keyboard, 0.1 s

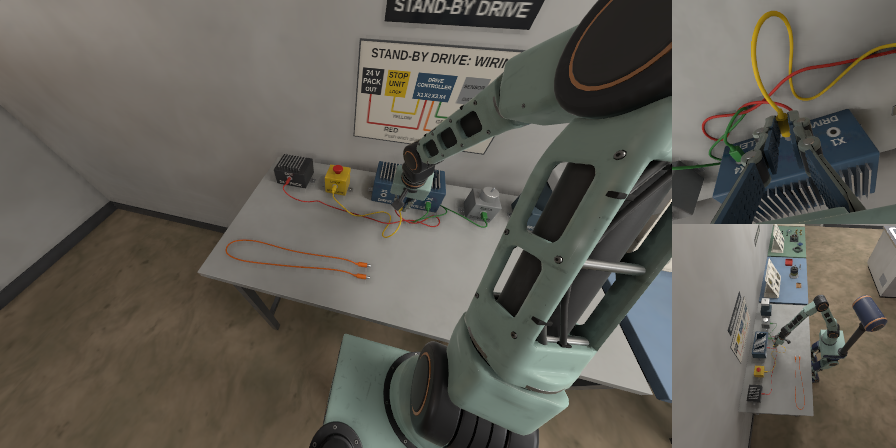R 218 552 508, 10 94 33, -95 -1 32, 13. Base. Camera 644, 0 79 61, 100 0 0

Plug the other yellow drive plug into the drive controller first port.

> a1 w1 q1 x13
